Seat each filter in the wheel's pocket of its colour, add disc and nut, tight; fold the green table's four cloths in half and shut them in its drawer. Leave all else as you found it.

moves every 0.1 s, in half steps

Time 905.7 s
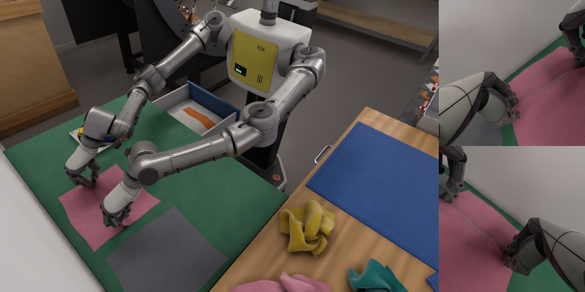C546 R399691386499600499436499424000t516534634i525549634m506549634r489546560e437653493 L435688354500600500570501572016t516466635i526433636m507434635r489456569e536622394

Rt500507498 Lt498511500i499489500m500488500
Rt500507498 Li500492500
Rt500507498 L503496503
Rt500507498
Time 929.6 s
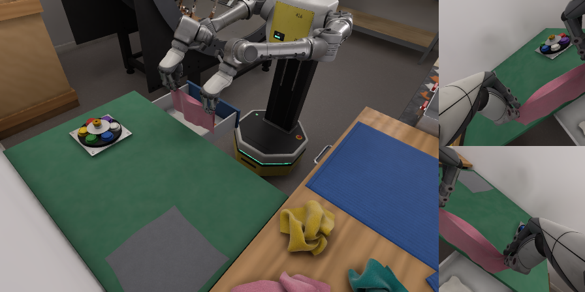C546 R461654482499600499437498422000t516536634i525549634m507549635r489546560e490636585 L499654449499600499568502573000t516462635i526448635m506447636r489454560e603603487

R503500517t501513496 L505500515t502482494
R503500525t501513496 L505500524t502482494
R505502535t501513496 L505500532t502482494
R505502544t501513496 L505504544t502482494
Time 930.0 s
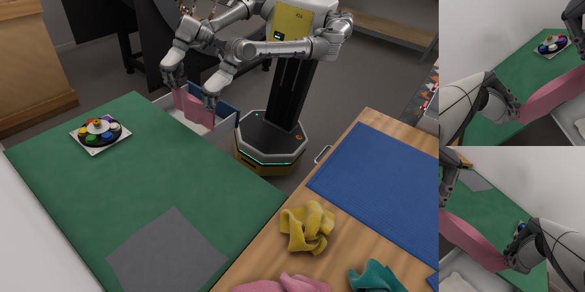C546 R462654486499600498437498422000t516536634i525549634m507549635r489546560e488639588 L500655453499600499568502573000t516462635i526448635m506447636r489454560e605602486

R506504552t501513496 L506504552t502482494
R507504559t501513496 L507506559t502482494
R509504566t501513496 L509506563t502482494
R509504569501502499500t501513496 L510508568t502482494
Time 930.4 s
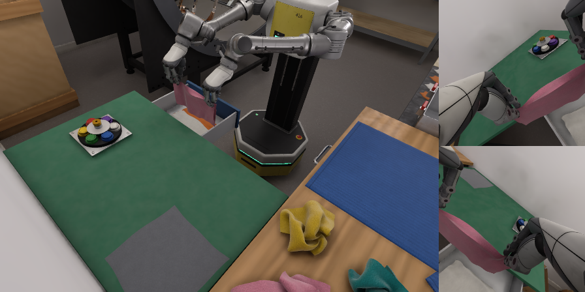C546 R463655497499600498437498422000t516536634i525549634m507549635r489546560e483645598 L501656464498600498568502573000t516462635i526448635m506447636r489454560e607600485

R507506568t501513496 L509508566501502499500t502482494
R507506568t501513496 L509508566t502482494
R509508566t501513496 L509508566t502482494
R509510566t501513496 L509512566t502482494
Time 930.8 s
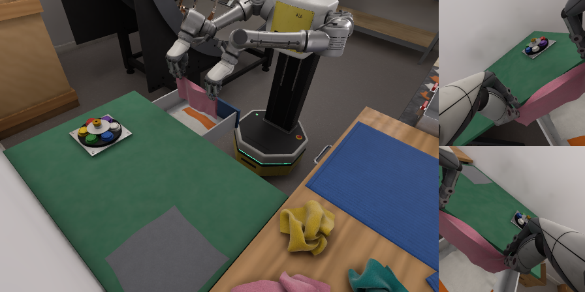C546 R464657509499600498436498423000t516536634i525549634m507549635r489546560e480652609 L502658476498600499569502573000t516462635i526448635m506447636r489454560e607597486

R509512566t501513496 L510516565t502482494
R512518563t501513496e490524554 L510520562500502500500t502482494
R513522562t501513496e492524555 L513524559t502482494
R514528560t501513496 L514528558t502482494
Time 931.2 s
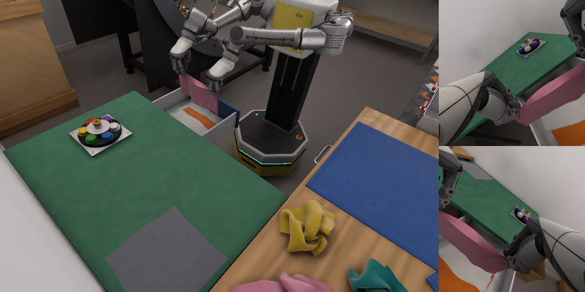C546 R466661524499600498436498423000t516536634i525549634m507549635r489546560e477657620 L504663490498600498569503572000t516462635i526448635m506447636r489454560e606597486

R514532558t501513496 L516532556t502482494
R514536555501502501500t501513496 L516534553t502482494
R514538552t501513496 L515538551t502482494
R514542549t501513496 L514542549t502483494
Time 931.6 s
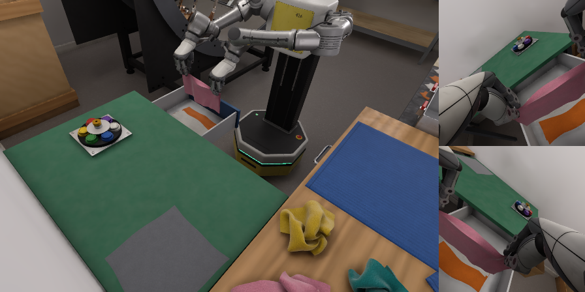C546 R469668535498600498436497423000t516536634i525549634m507549635r489546560e478664632 L506670502498600498569502572000t516462635i526448635m506447636r489454560e604599487

R512544542501500499500t501513496 L512544542t502483494
R509546531t501513496 L509544528500502500500t502483494
R505542518t501513496 L507540515t502483495
R504536507t501513496 L506536506t502483495
